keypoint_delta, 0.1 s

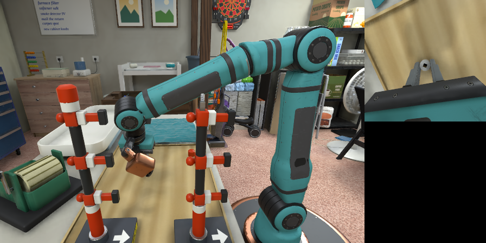R -152 390 617, 3 95 32, 99 0 -10, 26. Camera 417, 0 35 94, 100 1 0

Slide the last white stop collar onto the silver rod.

R500500500509500500492500502
